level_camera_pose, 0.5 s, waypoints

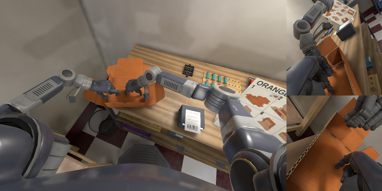R -67 617 379, 0 99 11, -100 -1 4, 60, tips 14 -5 124, 14 95 125, 6 44 73, -10 41 64, -21 40 58. L -175 551 321, 32 95 1, -95 32 -3, 29, tips 15 -17 107, 16 -78 107, 6 -43 74, -10 -40 66, -21 -39 60. Base. Head 6 59. Camera 632, 0 86 51, 100 0 0
R483654345500599511400499504060t500500500i500500500m500500500r500500500l500500500 L456638330532595501405532497029t500500500i500500500m500500500r500500500l500500500 B500500500 E500500

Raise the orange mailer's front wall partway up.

R484659345500599510400500503056t501504501i501500500r500500499 L457639335532595501405532497030t499502500m500500501r500500501l500500499
